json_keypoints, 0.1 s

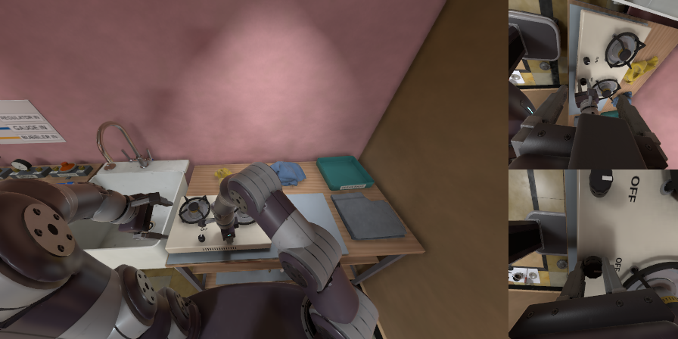R 361 88 105, 1 0 -100, 97 25 1, 33. L 318 267 332, 30 -32 -90, 95 3 30, 94. Base. Camera 23 -3 823, 72 -4 -69, -5 -100 0
{"right": {"points": [359.6, 87.3, 225.2, 335.2, 81.1, 105.0, 386.0, 94.4, 105.5]}, "left": {"points": [282.7, 305.4, 439.9, 372.6, 269.2, 349.1, 264.1, 265.8, 314.4]}, "base": [0.0, 0.0, 0.000]}

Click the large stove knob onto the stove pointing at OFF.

{"right": {"points": [358.9, 87.1, 215.8, 338.4, 81.8, 95.7, 380.8, 92.9, 96.0]}, "left": {"points": [282.5, 305.3, 439.9, 372.3, 269.0, 349.0, 263.7, 265.7, 314.5]}}
